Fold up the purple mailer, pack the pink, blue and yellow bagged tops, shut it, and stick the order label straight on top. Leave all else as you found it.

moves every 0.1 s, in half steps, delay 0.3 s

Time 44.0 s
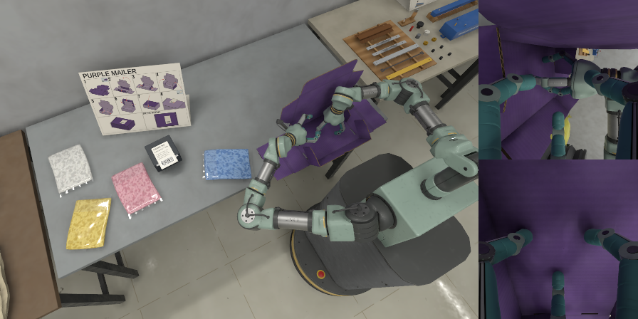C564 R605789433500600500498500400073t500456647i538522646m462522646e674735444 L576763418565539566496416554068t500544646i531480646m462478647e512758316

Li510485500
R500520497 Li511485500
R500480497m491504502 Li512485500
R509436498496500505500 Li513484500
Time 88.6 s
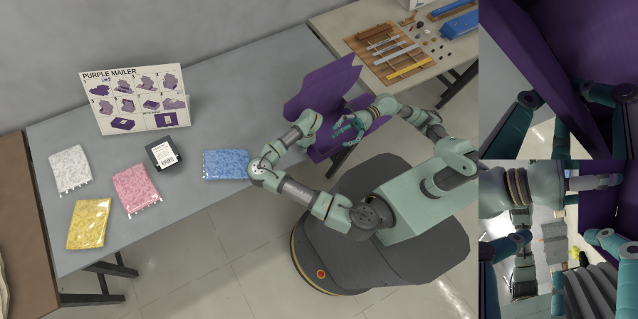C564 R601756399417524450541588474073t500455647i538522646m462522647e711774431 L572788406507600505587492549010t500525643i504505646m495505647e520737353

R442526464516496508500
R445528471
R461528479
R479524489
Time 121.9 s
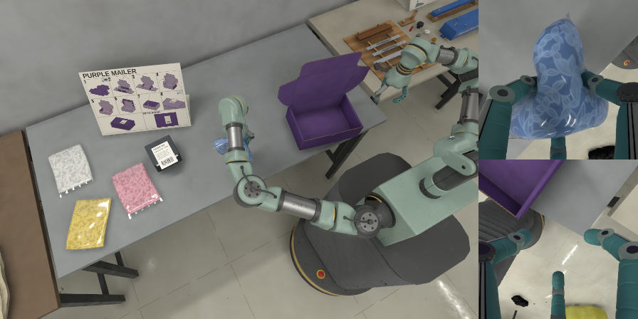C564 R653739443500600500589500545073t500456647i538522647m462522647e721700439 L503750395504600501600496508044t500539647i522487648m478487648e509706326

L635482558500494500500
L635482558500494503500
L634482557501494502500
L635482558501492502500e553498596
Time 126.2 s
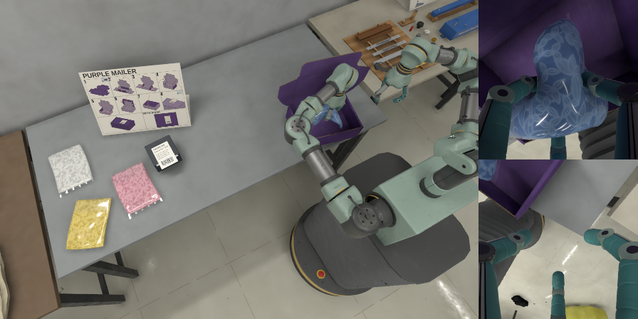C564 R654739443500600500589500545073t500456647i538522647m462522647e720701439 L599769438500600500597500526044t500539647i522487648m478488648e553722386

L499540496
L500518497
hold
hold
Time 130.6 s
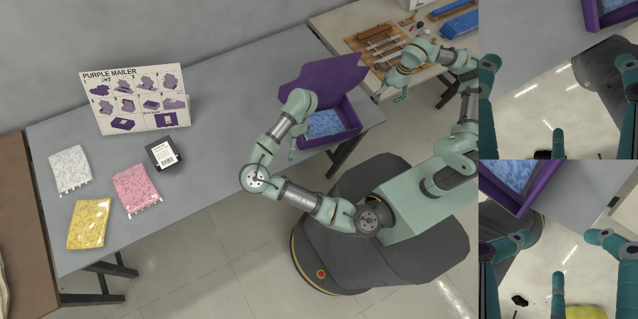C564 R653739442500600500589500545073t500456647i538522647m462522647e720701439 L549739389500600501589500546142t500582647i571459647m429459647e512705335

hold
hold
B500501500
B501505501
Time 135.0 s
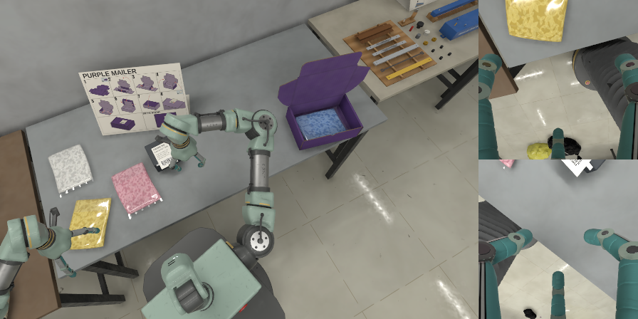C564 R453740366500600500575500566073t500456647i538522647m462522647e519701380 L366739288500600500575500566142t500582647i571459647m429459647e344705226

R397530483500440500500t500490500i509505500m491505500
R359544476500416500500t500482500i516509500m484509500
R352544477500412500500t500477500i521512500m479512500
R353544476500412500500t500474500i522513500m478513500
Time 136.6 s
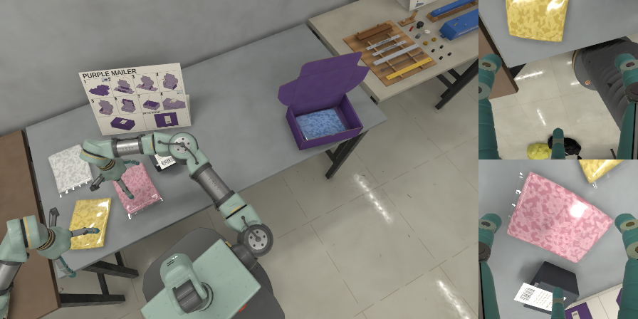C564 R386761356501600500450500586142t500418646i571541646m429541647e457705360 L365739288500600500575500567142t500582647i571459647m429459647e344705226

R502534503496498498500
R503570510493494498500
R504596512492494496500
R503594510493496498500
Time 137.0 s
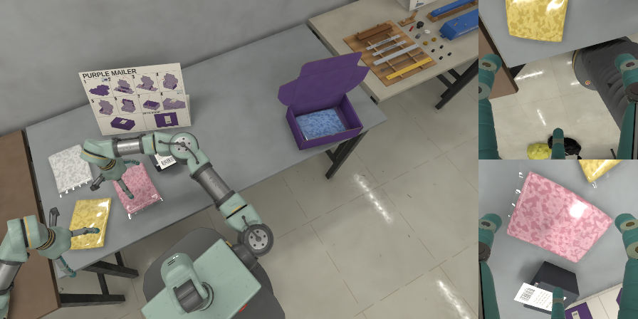C564 R386762356501600500450501586142t500418646i571541646m429541647e457706361 L365739288500600500575500567142t500582647i571459647m429459647e343705226

R504586505
R506578501
R504560499
R504542499
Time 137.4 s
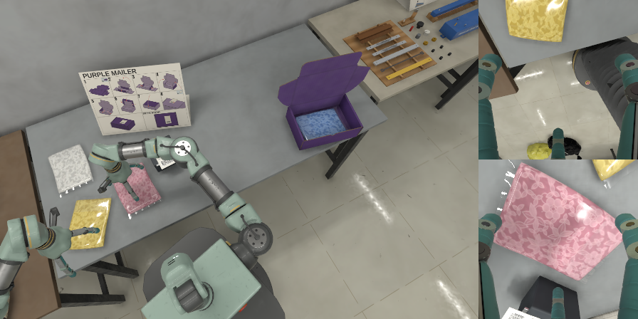C564 R386779358503600495447506585142t500418646i571541646m429541647e455717362 L365739288500600500575500567142t500582647i571459647m429459647e343705226

R502520499
hold
hold
Rm501500501
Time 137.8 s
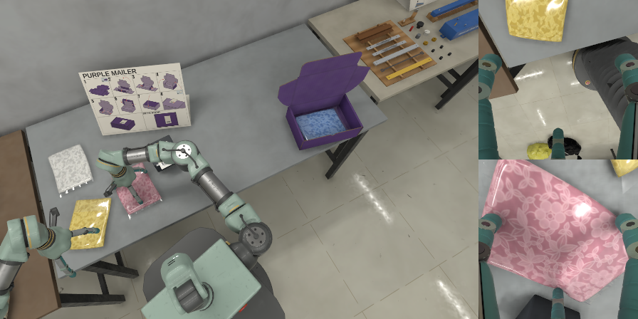C564 R386788358503600495447505585142t500418646i571541646m428541646e455722362 L365739288500600500575500567142t500582647i571459647m429459647e343705226

R504502499
R504502499i499499501m502500501
hold
Rm503500501
Rt500502500i500500499m501500499
Rt500507502i493496502m508496502
Rt500521506i485492505m515492505
Rt500521506i485492505m515492505
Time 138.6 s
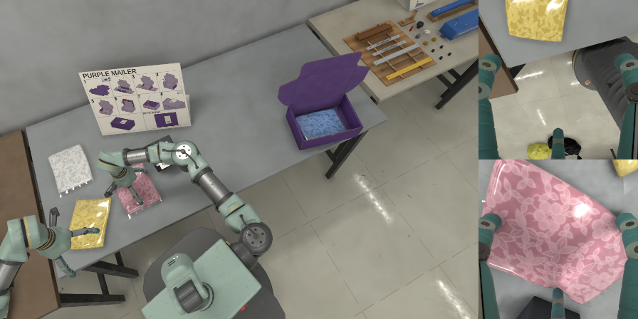C564 R386788358503600496447505585142t500418646i571541646m428541646e455723362 L365739288500600500575500567142t500582647i571459647m429459647e343705226

Rt500518504i485492504m515492504
Ri485491503m515492504
Rt500510501i485491503m515492503
Rt500510501i485491502m515492503
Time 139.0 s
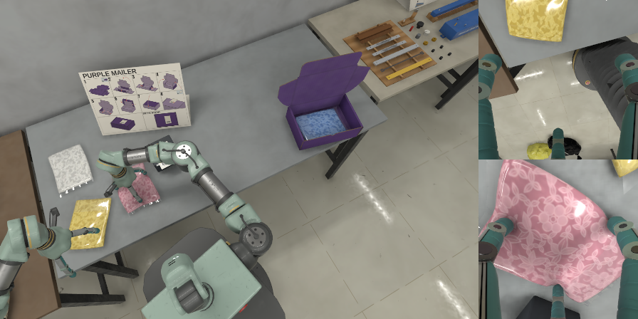C564 R386788358503600496447505585126t500433651i562536650m436537648e455722362 L365739288500600500575500567142t500582647i571459647m429459647e343705226

Rt500510501i485491502m515492503
Rt500510501i485491502m515492503
Rt500510500i485491501m515492502
Rt500511500i485491501m515492502
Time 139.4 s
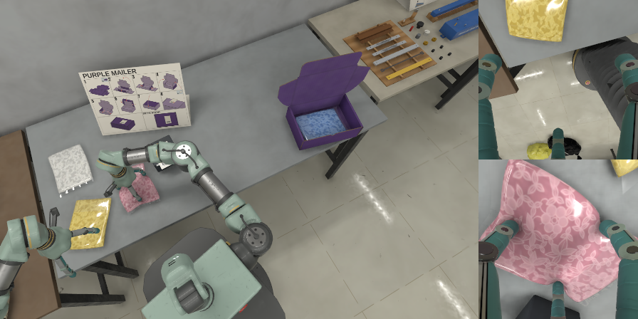C564 R386787358503600496447505585114t500437651i554532651m440534650e455722362 L365739288500600500575500567142t500582647i571459647m429459647e343705226

Rt500511500i485491501m515492502
Rt500512500i485491501m515492502
Rt500512499i485491500
Rt500513499i485491500m515492502
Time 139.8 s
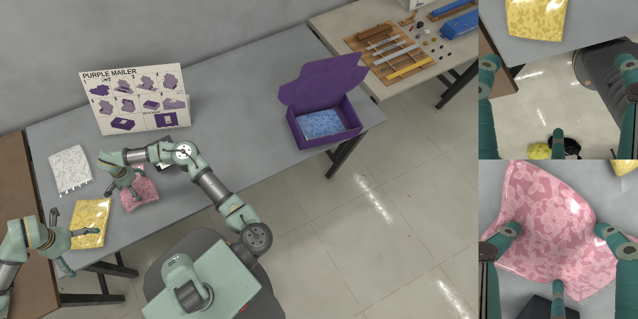C564 R386787358503600496447505585106t500441651i549529652m442533650e455722362 L365739288500600500575500567142t500582647i571459647m429459647e343705226

Rt500513499
Rt500513498i486491499
Rt500513498i486491499m515492502
Rt500513497i486491498
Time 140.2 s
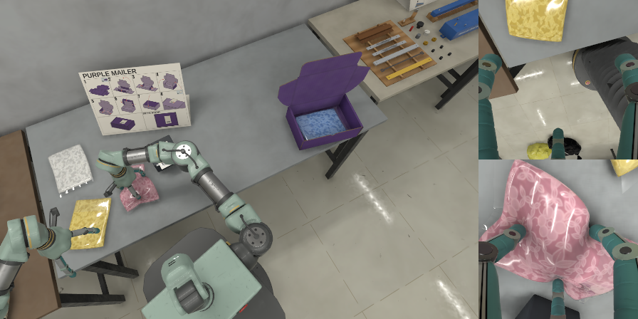C564 R386787358503600496447505585095t500448650i542525652m444532651e455722362 L365739288500600500575500567142t500582647i571459647m429459647e343705226

Rt500512497i486491498
Ri486491498
Ri487492497m515492501
Ri489493497
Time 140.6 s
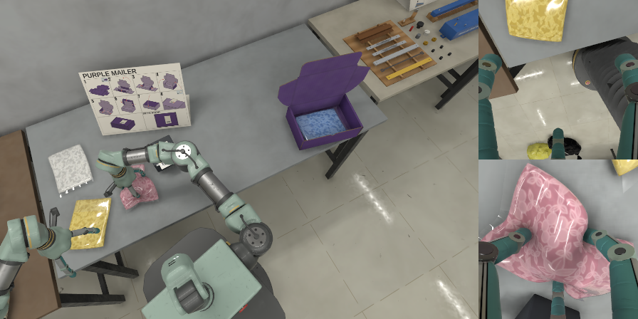C564 R386787358503600497447505585083t500456648i534520652m444532651e455722362 L365739288500600500575500567142t500582647i571459647m429459647e343705226

Ri491494497
Ri492495497m515492501
Ri492495497m515492501
Ri493495497m515492501
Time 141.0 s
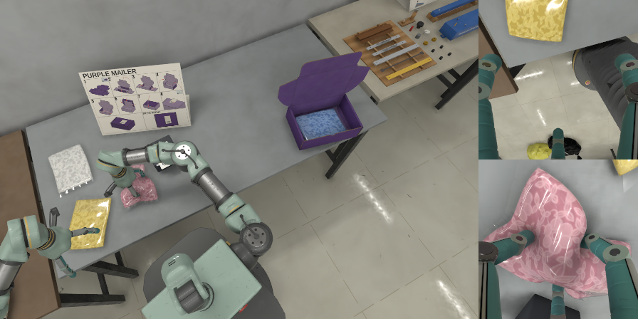C564 R387787358503600497447505585074t500458647i526516650m446531651e455722362 L365739288500600500575500567142t500582647i571459647m429459647e343705226

Rm515492500
Rm515492500
Rm515492500
Ri495496498m515492499
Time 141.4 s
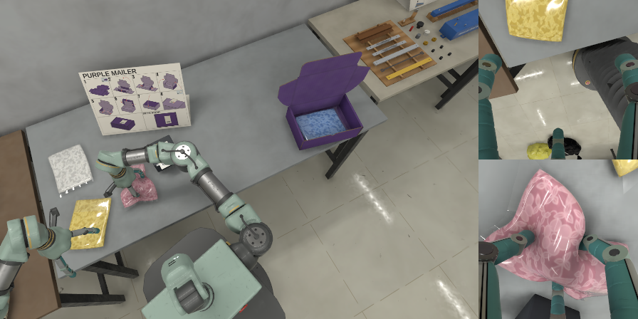C564 R386787358504600497447505585068t500458647i523515649m451528651e455722361 L365739288500600500575500567142t500582647i571459647m429459647e343705226

hold
Rm515492499
hold
Rm514492499 L497504510500492500500
L475528544500464500500
Rm514492499 L453554583500434500500
Rm514492499 L438572610500414500500
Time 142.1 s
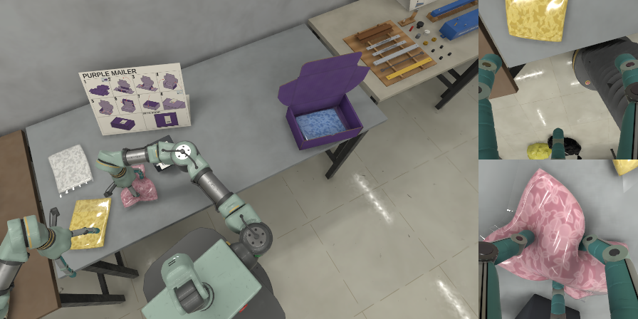C564 R386787358504600497447505585065t500458647i523514648m455526650e455722362 L365739288500600500575500567142t500582647i571459647m429459647e343705226

Rm514492499 L433578616500408500500
L433578616500406500500
L437570606501412502500
Rm514492498 L460546570501440502500
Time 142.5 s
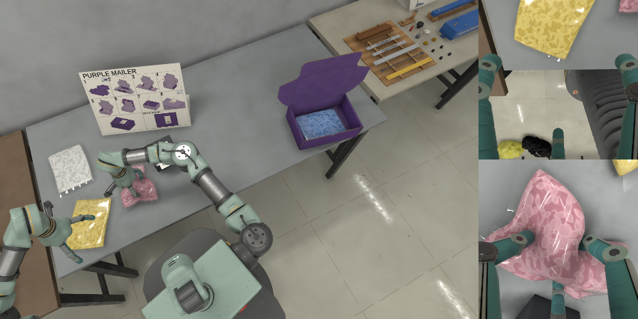C564 R386787358503600496447505585064t500458647i523514648m456525650e455722362 L357749302500600500543500590142t500582647i571459647m429459647e344713239

R503502498 L483520533
R505484496m514492498
R504462495498498501500
R502428496m512493499e496464495
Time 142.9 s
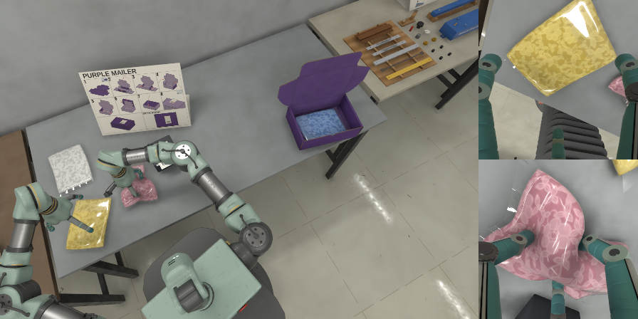C564 R386787359504600496447505585063t500458647i523514648m457524649e455722362 L347761319501600499497501600142t500582647i571459647m429459647e347719251

R502398499m511493499e497450492
R503376498m511494499e495432486 L503496498
R508368494500502500500m511494499
R526372478500506500500m511494499
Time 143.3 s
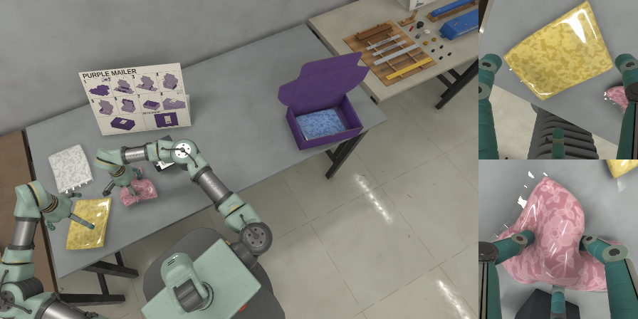C564 R386780358503600496447505584056t500459647i523513648m465520649e455716362 L346761319501600500496500600142t500582647i571459647m429459647e347719251

R549390458500514500500m511494498
R576426432500522500500m511494498
R598460413500528500500
R611482401500532500500e560510542
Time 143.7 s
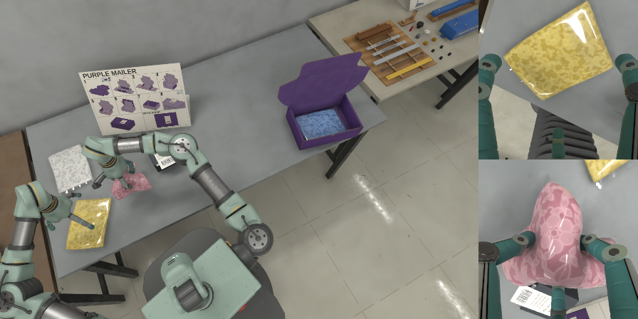C564 R388757356503600496449505586050t500460647i523513648m472516649e459702361 L346761319500600500496500600142t500582647i571459647m429459647e347719251

R614488396500534500500m506496498e549518535
R617488396502536499500e539522528
R620486404500540497500
R630484419500550497500
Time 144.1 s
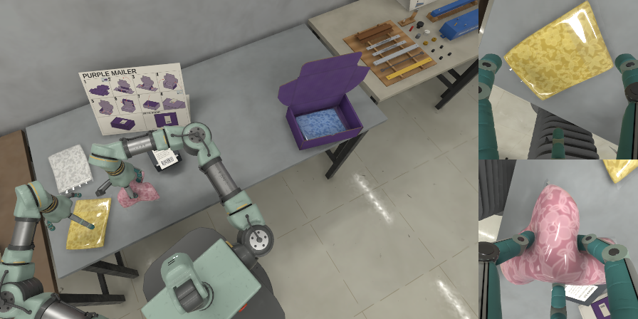C564 R405750341502600496464504593046t500460647i523513648m477514648e471701368 L346761319500600500496500600142t500582647i571459647m429459647e347719251

R639482442499562498500
R646476477502574499500
R642474515502584499500
R615472566502584499500
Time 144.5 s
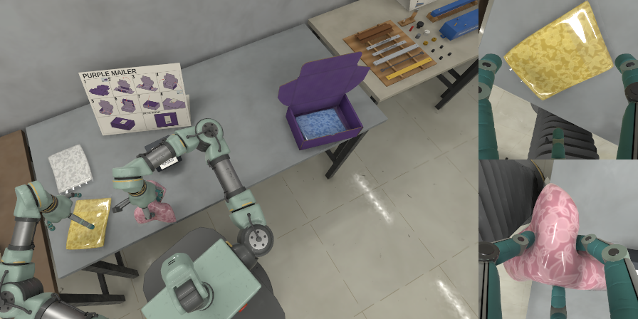C564 R427747324501600497490503599045t500460647i523512648m477514648e478703373 L346761319501600500496500600142t500582647i571459647m429459647e347719251

R581474604502578499500e641504531
R544478635502566499500e632500518
R520482645502554499500
R504484650503548498500
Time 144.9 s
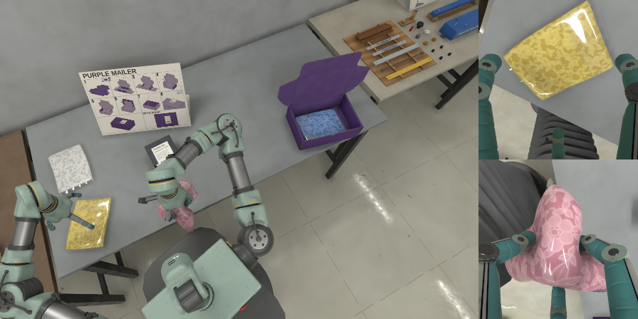C564 R450743329499600499539502592045t500460647i522512648m477514648e500704379 L346761319500600500496500600142t500582647i571459647m429459647e347719251

R500484643503542498500
R499488598503528498500
R501492547
R500496510503502500500
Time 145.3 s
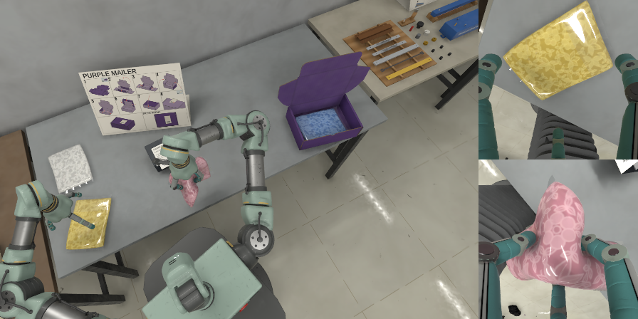C564 R454740356500600499568501573045t500460647i522512648m477514648e517702380 L347761319500600500496500600142t500582647i571459647m429459647e347719251

hold
hold
R499498498
hold
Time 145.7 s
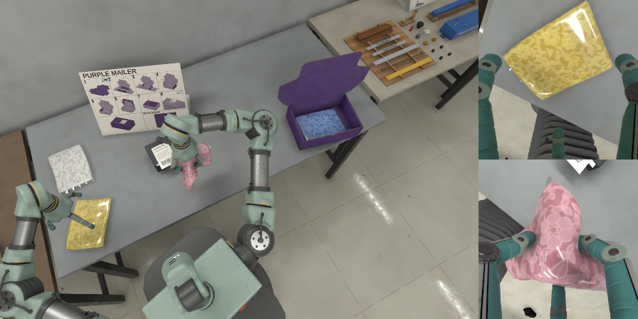C564 R454739365500600500574500567045t500460647i522512648m477514648e519702380 L347761319500600500496500600142t500582647i571459647m429459647e347719251

R497498500 L502496499
hold
L502496499
L502498499
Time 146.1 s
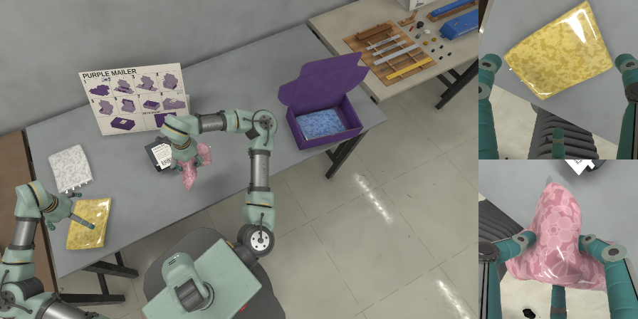C564 R453739365500600500574500567045t500460647i522512648m477514648e519702380 L347761319500600500496500600142t500582647i571459647m429459647e347719251

hold
hold
hold
hold
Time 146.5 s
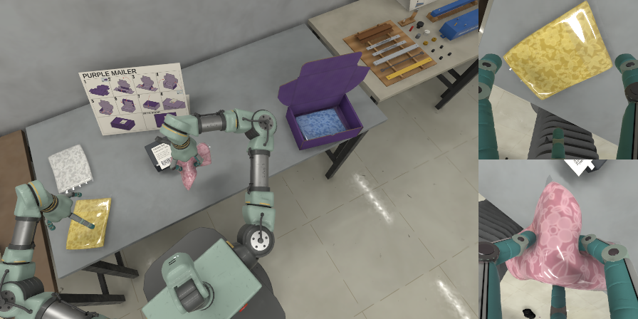C564 R453739365500600500574500567045t500460647i522512648m477514648e518702380 L347760320500600500496500600142t500582647i571459647m429459647e347719251

hold
hold
hold
hold
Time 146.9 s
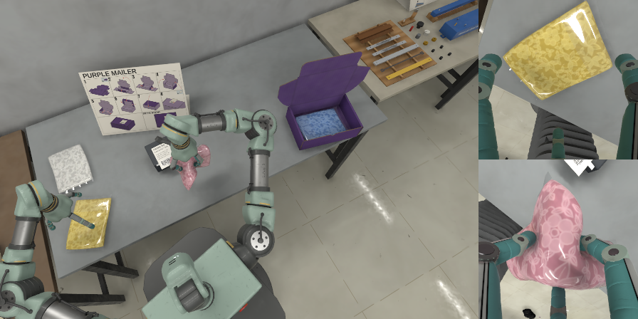C564 R453739365500600500574500567045t500460647i522513648m477513648e518702380 L347760320500600500496500600142t500582647i571459647m429459647e347719251

hold
hold
L500534497506502501500
L502570496508506501500
L502596496510506500500
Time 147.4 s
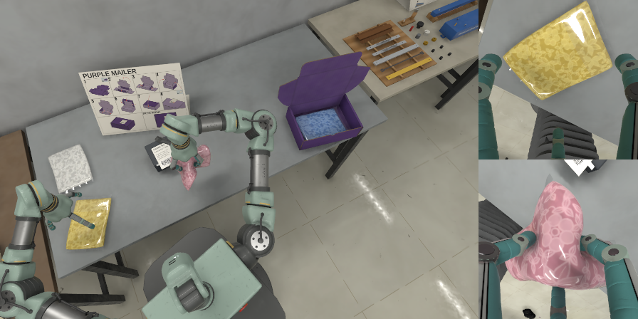C564 R453739365500600500574500567045t500460647i522513648m477513648e518702380 L347761320500600500496500600142t500582647i571459647m429459647e347719251

L500592497
L500586497504502499500
L502578499
L502560499
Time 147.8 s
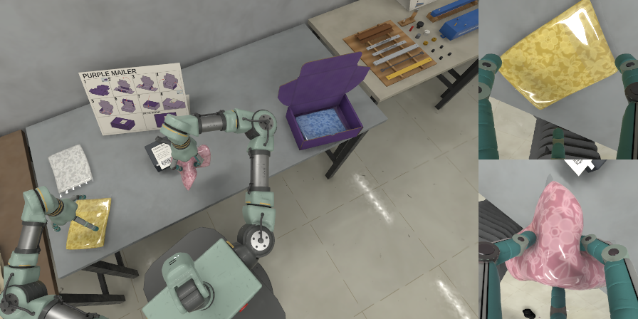C564 R453739365500600500574500567045t500460647i522513648m477513648e518702380 L347773320500600504499496600142t500582647i571459647m429459647e346731248

L502542499
L502522496
hold
hold
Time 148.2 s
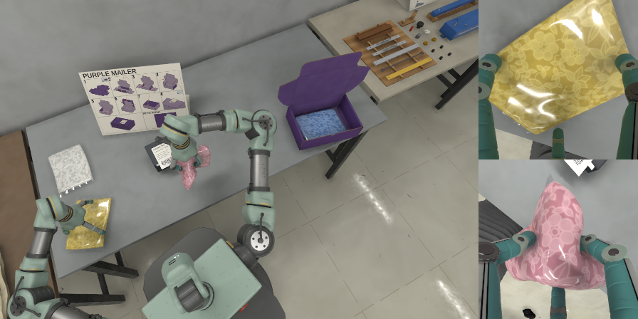C564 R453739365500600500574500567045t500460647i522513648m477513648e518702380 L347786320501600505500495600142t500582647i571459647m429459647e346738246

Lm501501500
hold
Lt500499500
Li498500501
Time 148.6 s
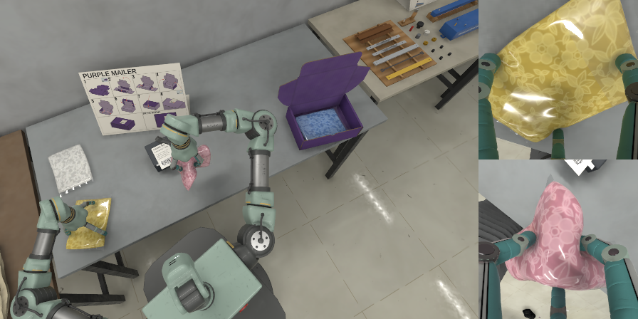C564 R453739365500600500574500567045t500460647i522513648m477513648e518702380 L347788320500600506500494600142t500583646i572459646m428459646e346739246

hold
Lt500497500i498500500m503501500
Lt500495502i493504502m508505503
Lt500479506i485508505m515508505
Lt500479506m514508504
Li485508504m515508504
Lt500488502i485508504m515508503
L500506497t500490502i485509504m515508503
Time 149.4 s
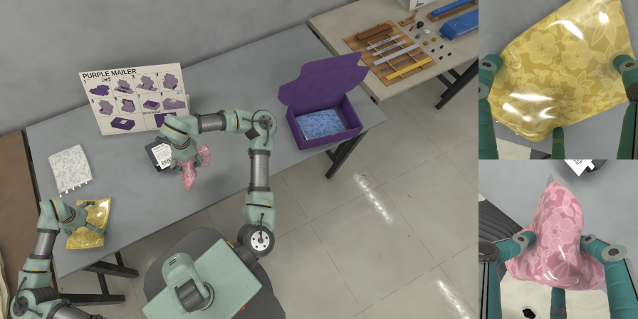C564 R453739365500600500574500567045t500460647i522513648m477513648e518702380 L347788320500600506500494600134t500573649i567462648m435463648e346739246

Lt500490501i485509503m515508502
Lt500490501i485509503m515508502
Li485509502m515508501
Lt500491500i485509502m515508501
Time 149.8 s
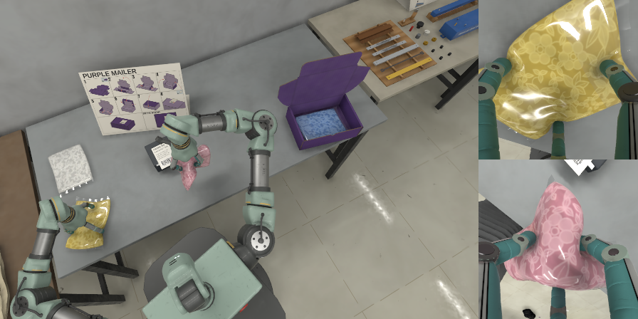C564 R453739365500600500574500567045t500460647i522513648m477513648e518702380 L347787320500600506500494600117t500565652i561465650m444468651e346739246

Lt500490500i485509502m515508500
Lt500489500i485508502m515508500
Lt500488500i485508502m515508500
Lt500488499m514509499
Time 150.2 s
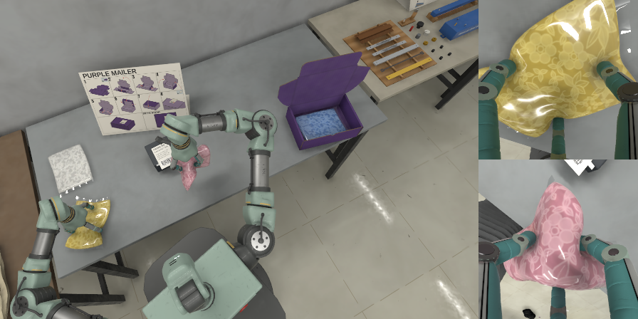C564 R453739365500600500574500567045t500460647i522513648m477513648e518702380 L346787320500600506499494600106t500561652i557467651m451472652e346739246

Lt500488499i485509502m514509499
Lt500488498m514509498
Lt500487498m514509498
Lt500487497m514509497
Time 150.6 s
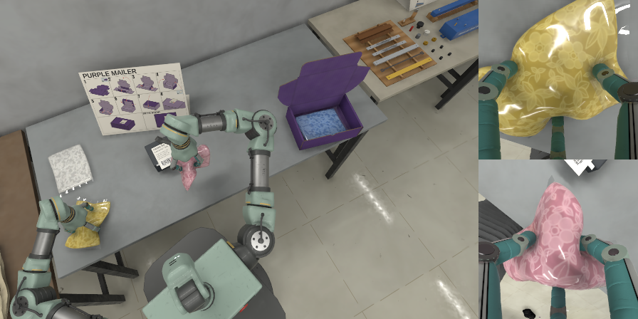C564 R453739365500600500574500567045t500460647i522513648m477513648e518702380 L346787320499600506499494600093t500554651i556468651m461477652e346738246

Lt500487497m513508497
Lm510507497
Lm509506496
Lt500493499m507505497
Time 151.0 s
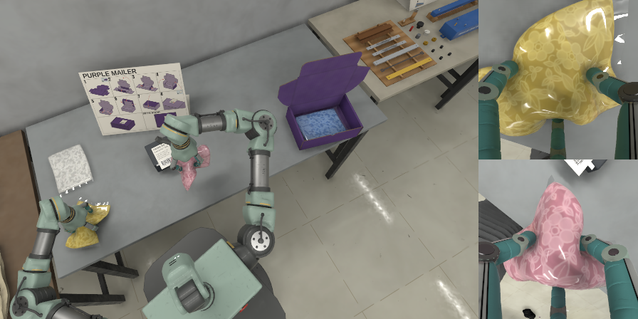C564 R453739365500600500574500567045t500461647i522513648m477513648e518702380 L346787320499600506500494600079t500545649i555468651m472483650e346738246

hold
Li485508501
hold
Li485508501
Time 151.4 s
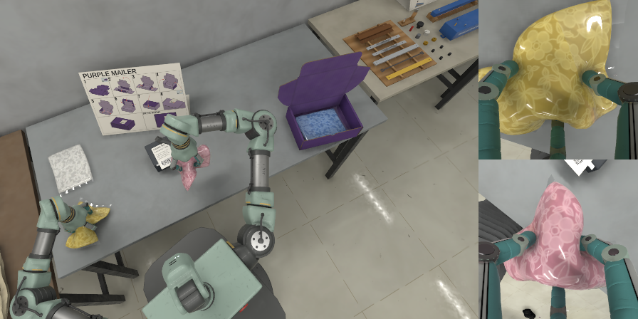C564 R453739365500600500574500567045t500461647i522513648m477513648e518702380 L346787320498600506500494600072t500542648i555469651m477486648e346738247

Li485508501
Li485507501
L505500496
L505484496i485507501
L505460496
L503432498i485507500
